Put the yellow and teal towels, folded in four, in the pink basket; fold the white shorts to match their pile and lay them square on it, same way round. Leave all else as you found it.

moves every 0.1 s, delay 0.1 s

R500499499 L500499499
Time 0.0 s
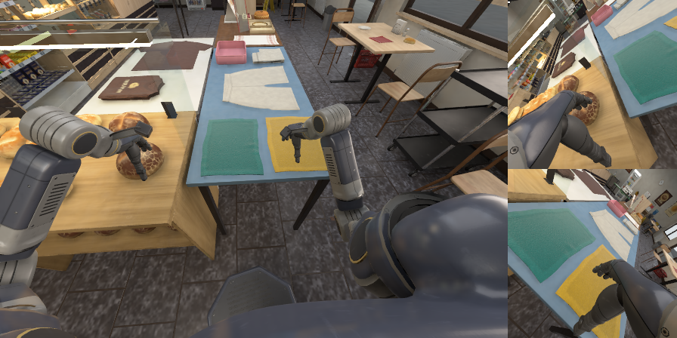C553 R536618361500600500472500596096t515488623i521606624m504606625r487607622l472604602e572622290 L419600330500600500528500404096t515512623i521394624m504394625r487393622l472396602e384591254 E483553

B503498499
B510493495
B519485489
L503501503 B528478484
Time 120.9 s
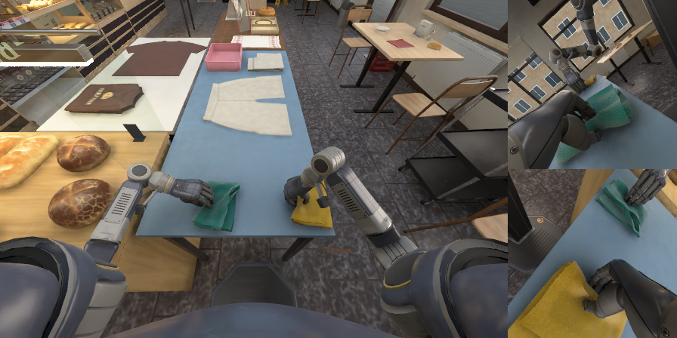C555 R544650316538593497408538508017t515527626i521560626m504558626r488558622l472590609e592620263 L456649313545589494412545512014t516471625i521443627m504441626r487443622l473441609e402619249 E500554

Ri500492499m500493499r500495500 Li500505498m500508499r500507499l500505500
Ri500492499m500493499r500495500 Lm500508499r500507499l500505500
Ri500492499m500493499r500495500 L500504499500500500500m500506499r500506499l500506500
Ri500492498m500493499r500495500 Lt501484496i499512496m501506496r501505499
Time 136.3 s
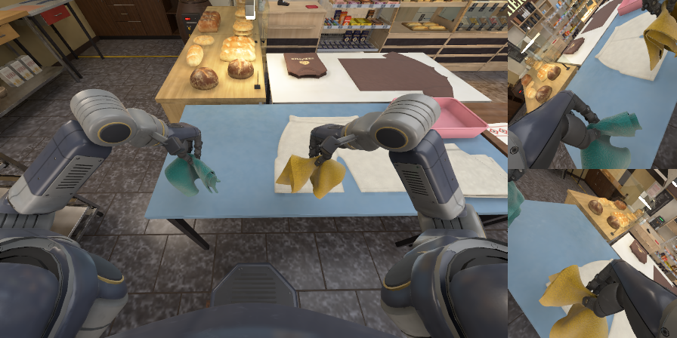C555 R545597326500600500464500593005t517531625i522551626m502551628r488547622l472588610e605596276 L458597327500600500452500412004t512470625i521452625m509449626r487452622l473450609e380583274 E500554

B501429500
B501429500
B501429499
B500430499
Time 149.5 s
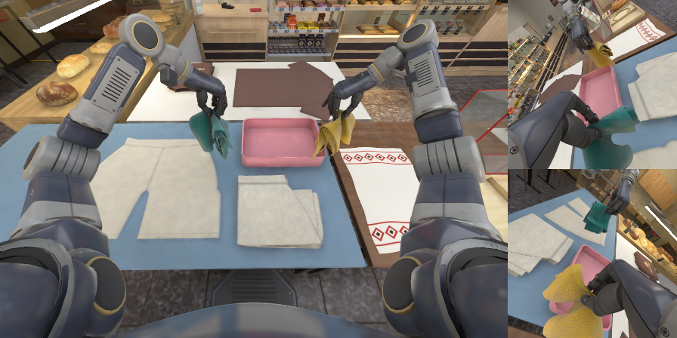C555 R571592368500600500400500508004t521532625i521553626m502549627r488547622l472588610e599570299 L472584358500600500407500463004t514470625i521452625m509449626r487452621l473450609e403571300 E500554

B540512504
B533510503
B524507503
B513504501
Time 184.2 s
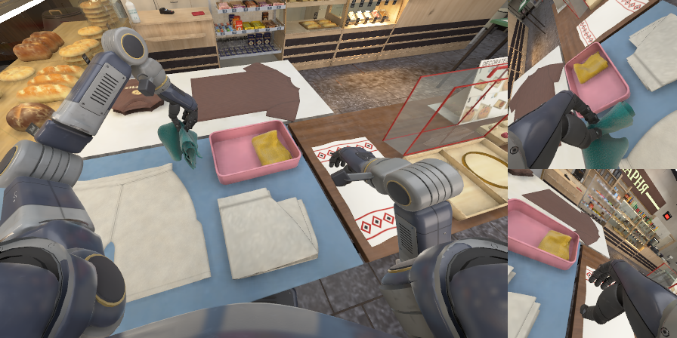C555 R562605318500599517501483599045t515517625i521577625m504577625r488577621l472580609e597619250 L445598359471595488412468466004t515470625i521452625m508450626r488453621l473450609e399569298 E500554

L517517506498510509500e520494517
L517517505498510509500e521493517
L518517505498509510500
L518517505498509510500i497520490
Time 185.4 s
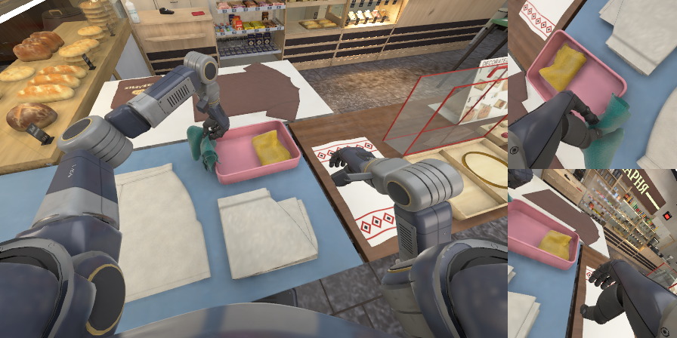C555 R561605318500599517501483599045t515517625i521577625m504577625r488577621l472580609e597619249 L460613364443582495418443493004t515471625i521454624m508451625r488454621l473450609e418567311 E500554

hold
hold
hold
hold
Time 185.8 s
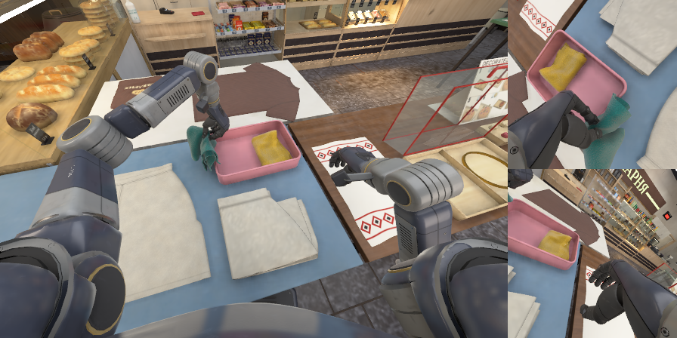C555 R561605318500599517501483599045t515517625i521577625m504577625r488577621l472580609e597619249 L460613364443582495418443493004t515471625i521454624m508451625r488454621l473450609e418567311 E500554

hold
L499501499497504500500
L497503499494508500500
L497504499492512500500
L497505499491514499500
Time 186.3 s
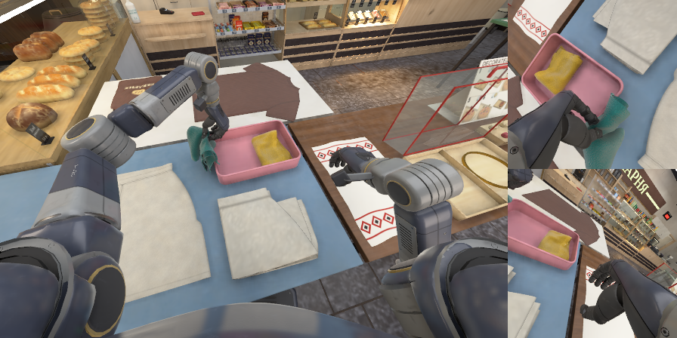C555 R561605318500599517501483599045t515517625i521577625m504577625r488577621l472580609e597619250 L459614364443582495418443503004t516471625i521453624m508451625r488454620l473450609e420567311 E500554

L497505499490514499500
L497505499490513499500
L498505500492512500500
L499505500493511500500
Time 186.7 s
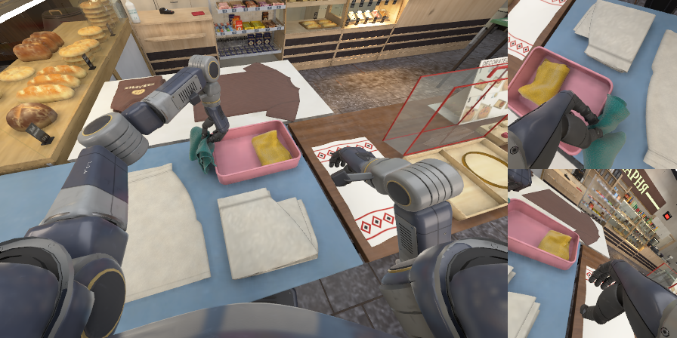C555 R561605318500599517501483599045t515517625i521577625m504577625r488577621l472580609e597619249 L458616365443582495420447528004t516471625i521453624m508451625r488454620l473450609e426567313 E500554

L499505499494509499500
L499506499495507499500
L499506499497505500500
L500506499
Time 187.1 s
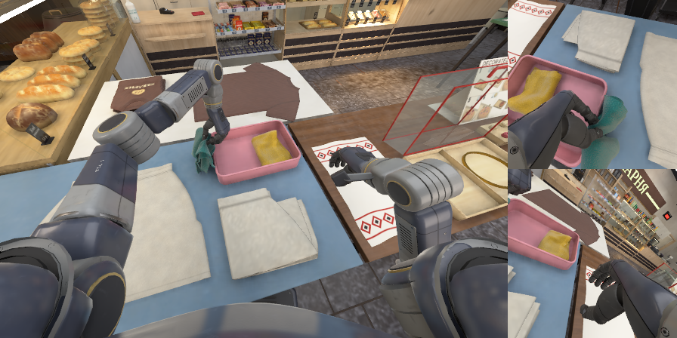C555 R561605318500599517501483599045t515517625i521577625m504577625r488577621l472580609e597619249 L457619365443582495424450543004t517471625i521453625m508451625r488455620l473450609e432567315 E500554

L503506499499501500500
L506506500
L511506502
L514506503
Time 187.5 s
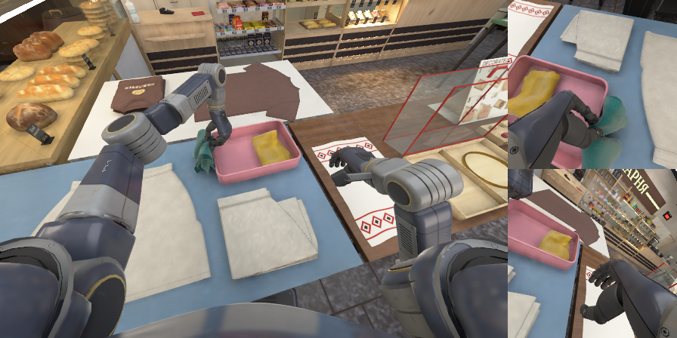C555 R561605318500599517501483599045t515517625i521577625m504577625r488577621l472580609e597619249 L460623366443582495425451544004t517471625i521453625m508451625r488455620l473450609e438568316 E500554

L515505503
L514505502
L511503501
L507502500
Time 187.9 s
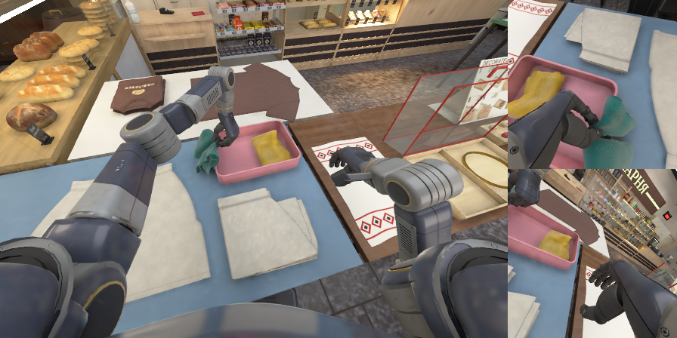C555 R561605318500599517501483599045t515517625i521577625m504577625r488577621l472580609e597619249 L466625367443582495425451544004t517471625i521453625m508451625r488455620l473450609e444568316 E500554

hold
L501500499
hold
hold
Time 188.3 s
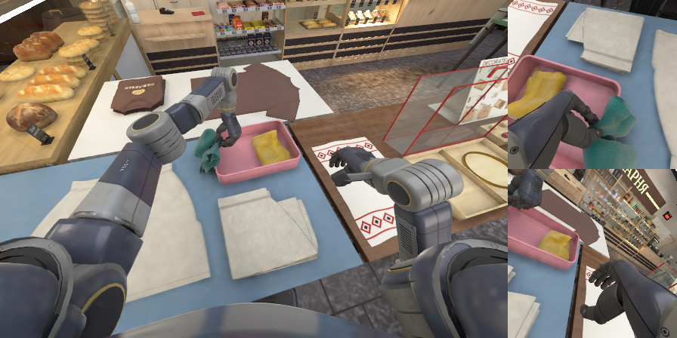C555 R561605318500599517501483599045t515517625i521577625m504577625r488577621l472580609e597619249 L468626368443582495425451544004t517471625i521453625m508451625r488455620l473450609e448568316 E500554

hold
L499499498
hold
L500500498501499500500
L503501499502497500500
L507503501502495500500
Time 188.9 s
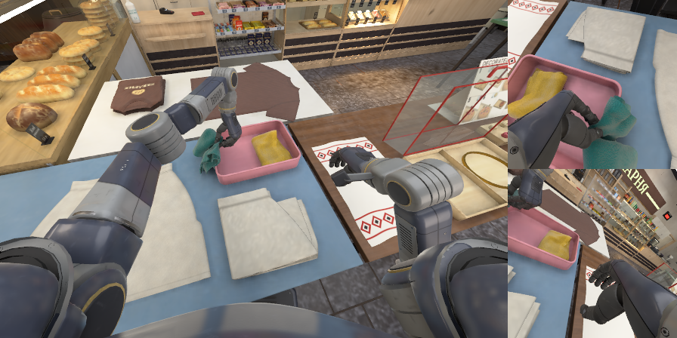C555 R561605318500599517501483599045t515517625i521577625m504577625r488577621l472580609e597619249 L468626368443582495425450543004t517471625i521453625m508451625r488455620l473450609e447568316 E500554

L511506502503492500500
L513507502505490501500
L513507502505490501500
L512506502505490500500
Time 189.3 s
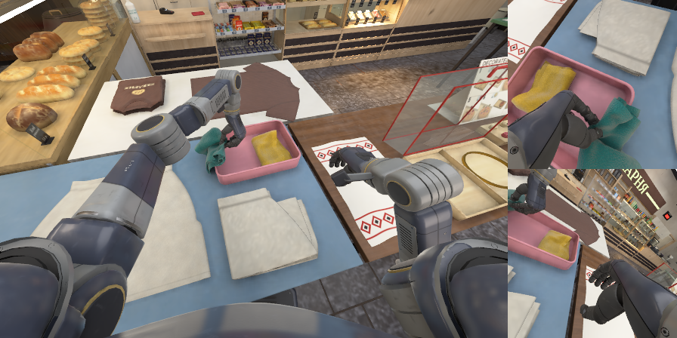C555 R561605318500599517501483599045t515517625i521577625m504577625r488577621l472580609e597619249 L473629369443582492420447530004t516471625i521453625m508451625r488455620l473450609e449569316 E500554

L510505501504491500500
L507504501503493500500
L506503501503495500500
L503502500502497500500
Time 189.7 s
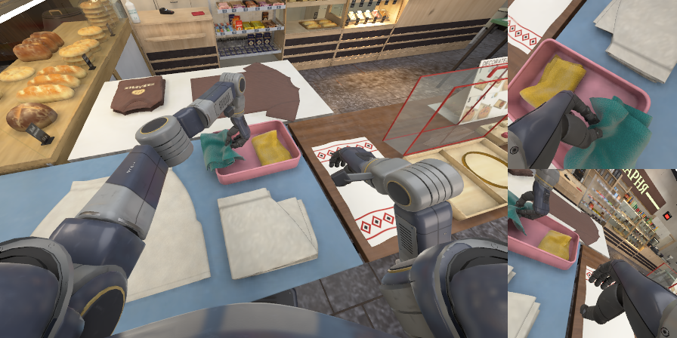C555 R561605318500599517501483599045t515517625i521577625m504577625r488577621l472580609e597619249 L477631370444582489418446517004t516471625i521453625m508451625r488454620l473450609e451570316 E500554

hold
hold
L499499498
hold
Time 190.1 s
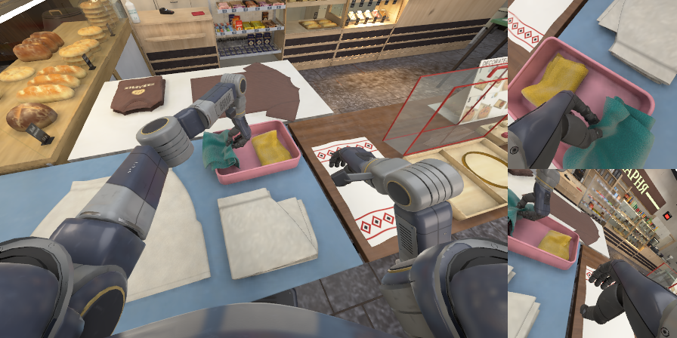C555 R561605318500599517501483599045t515517625i521577625m504577625r488577621l472580609e597619249 L478632371444582489417446515004t516471625i521453625m508451625r488454620l473450609e451571316 E500554

hold
hold
hold
L499499498500499500500
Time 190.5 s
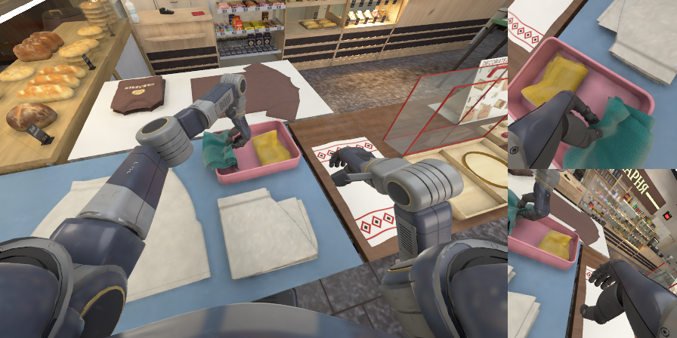C555 R561605318500599517501483599045t515517625i521577625m504577625r488577621l472580609e597619249 L478632371444582489417446515004t516471625i521453625m508451625r488454620l473450609e451571316 E500554

hold
hold
L498497498e499495501
L496495497
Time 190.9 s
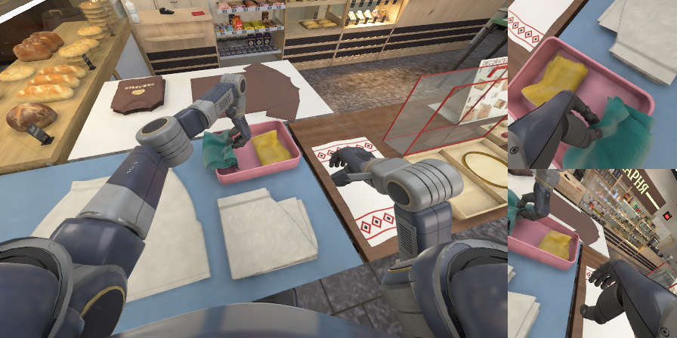C555 R561605318500599517501483599045t515517625i521577625m504577625r488577621l472580609e597619249 L478631370444582488417446514004t516471625i521453625m508451625r488454620l473450609e451571316 E500554

L493492497
L490491496
L488491495
L488493495
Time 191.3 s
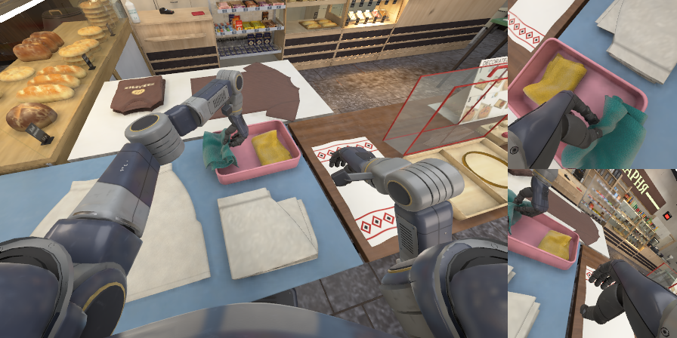C555 R561605318500599517501483599045t515517625i521577625m504577625r488577621l472580609e597619250 L474628369444582489417446514004t516471625i521453625m508451625r488454620l473450609e444569316 E500554

L487496495
L487498495
L488498495
L489498496
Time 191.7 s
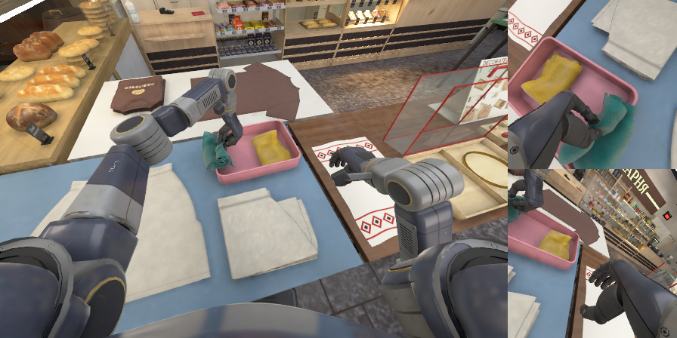C555 R561605318500599517501483599045t515517625i521577625m504577625r488577621l472580609e597619250 L470626368444582489417446514004t516471625i521453625m508451625r488454620l473450609e439569316 E500554

L490499496
L492500497
hold
hold
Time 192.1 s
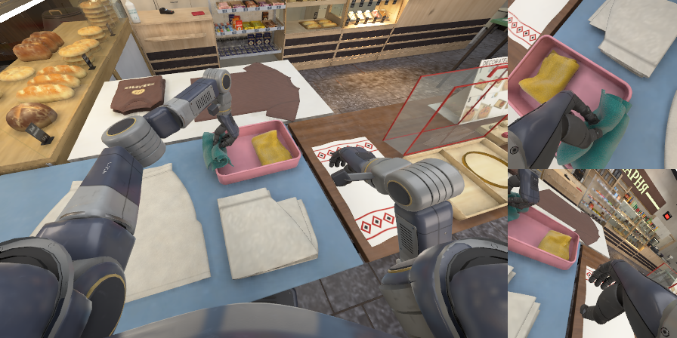C555 R561605318500599517501483599045t515517625i521577625m504577625r488577621l472580609e597619250 L466626367444582488417446514004t516471625i521453625m508451625r488454620l473450609e434570315 E500554

L499499498
L499499498500500501500
hold
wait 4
L500503499
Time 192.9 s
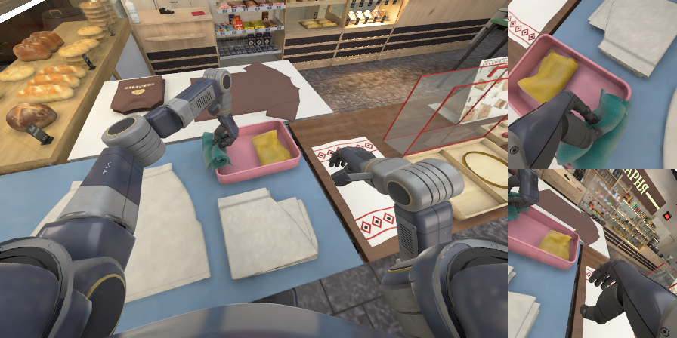C555 R561605318500599517501483599045t515517625i521577625m504577625r488577621l472580609e597619250 L466626367443582488418445514004t516471625i521453625m508451625r488454620l473450609e435570315 E500554

L501507499
L503511500
L505513501
L506513501
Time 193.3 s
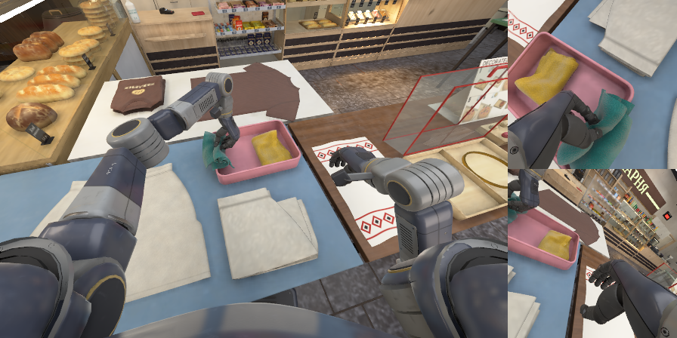C555 R561605318500599517501483599045t515517625i521577625m504577625r488577621l472580609e597619250 L468631368443582488418445514004t516471625i521453625m508451625r488454620l473450609e437572315 E500554

L507512500
L508511501501499500500
L508510501502497499500
L510509501503496498500
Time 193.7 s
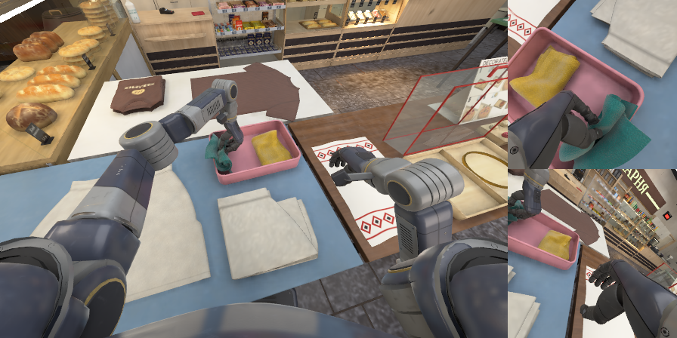C555 R561605318500599517501483599045t515517625i521577625m504577625r488577621l472580609e597619250 L471636369444582488418445513004t516471625i521453625m508451625r488454620l473450609e441573315 E500554

L511509502504495498500
L512508502504494498500
L512506502504494497500
L512505502504494496500
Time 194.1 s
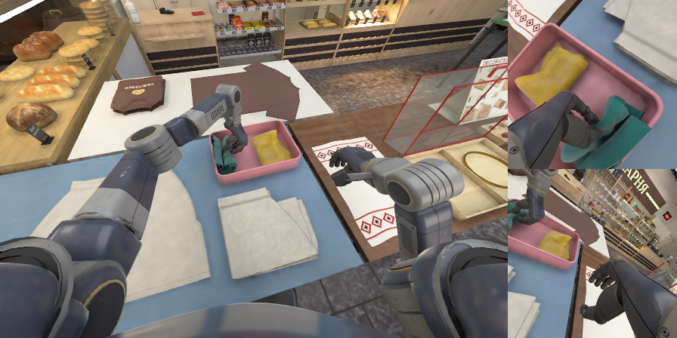C555 R561605318500599517501483599045t515517625i521577625m504577625r488577621l472580609e597619250 L477640370448584488415448502004t515471625i521453625m508450626r488454620l473450609e442576315 E500554

L512505502504493496500
L511504502504493496500m497512494e500500501
L510502502504494497500
L507501501503496497500
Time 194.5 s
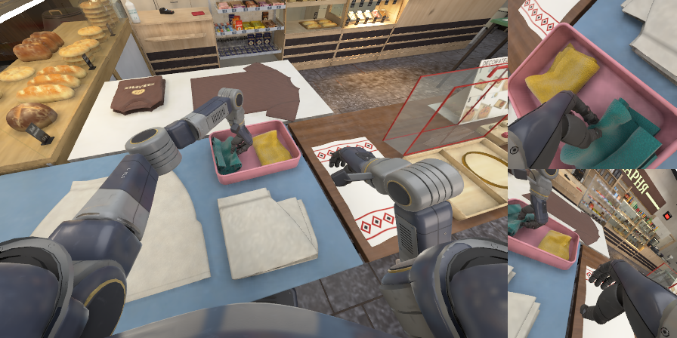C555 R561605318500599517501483599045t515517625i521577625m504577625r488577621l472580609e597619249 L483642372453588488413452490004t514471625i521453625m503451626r488454621l473450609e442577315 E500554

L505501500502497498500t505458481m502512494
hold
hold
L499499499500500499500m501513493
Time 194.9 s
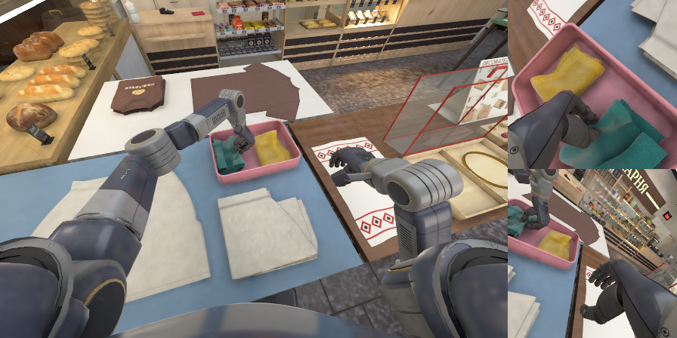C555 R561605318500599517501483599045t515517625i521577625m504577625r488577621l472580609e597619249 L484643372455589488412454487004t515470625i521453625m505451626r488454621l473450609e441578314 E500554

Lt505458480
hold
L501500499501499499500
L504500500502499497500
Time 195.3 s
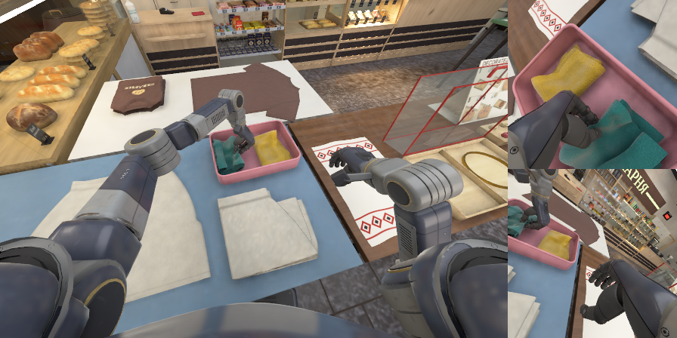C555 R561605318500599517501483599045t515517625i521577625m504577625r488577621l472580609e597619249 L484643372456589488412455487004t514470625i521453625m504451626r488454621l473450609e441578314 E500554

L506500501502498495500
L508500501502497493500
L509500501503497493500
L509500501503498493500
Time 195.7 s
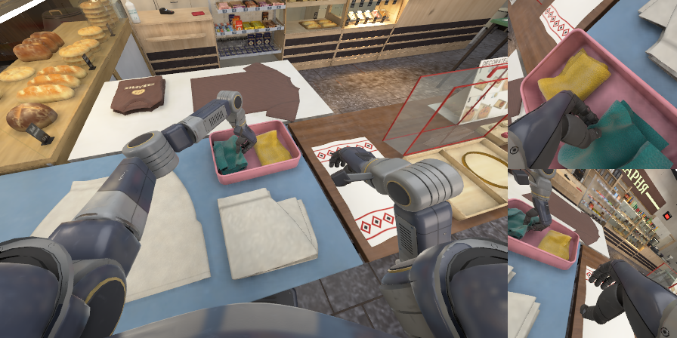C555 R561605318500599517501483599045t515517625i521577625m504577625r488577621l472580609e597619249 L488643373464593489409463483004t514470625i521452625m503451626r488454621l473450609e439579314 E500554

L508500501503498493500
L509500501503497492500
L508500501503497493500
L506500501503498494500
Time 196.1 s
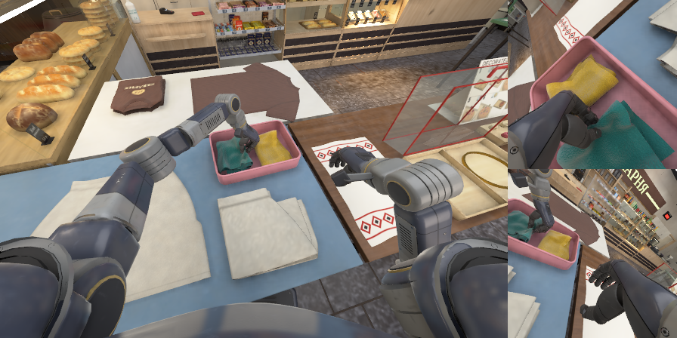C555 R561605318500599517501483599045t515517625i521577625m504577625r488577621l472580609e597619249 L492644374475596492406473478004t514470625i521452625m503450627r488453621l473450609e437582313 E500554

L505500501502498496500
L504500500501499497500
Lt506458481
hold
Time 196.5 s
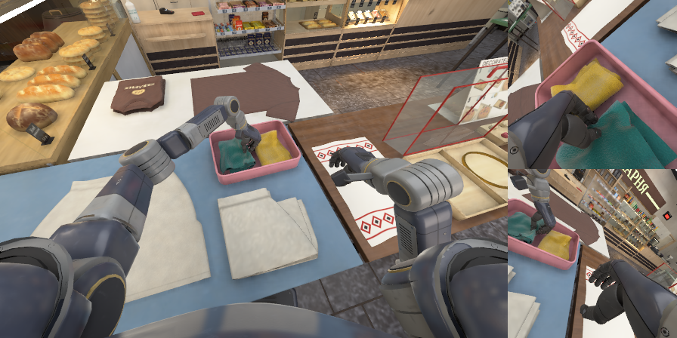C555 R561605318500599517501483599045t515517625i521577625m504577625r488577621l472580609e597619249 L495644375480598494405479475004t514470625i521452625m503450627r488453621l473450609e435584312 E500554

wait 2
L499499499501500498500t505462484i498517492m501510494r501501499l499499500
L500499499501500496500t503480493i499501499m501497498r500492500l498492501
L500499499502499494500t501501499i500484501m501488499r499482501l498480501
L501499499503500493500t501509500i500483500m500481499r500477502l500478500
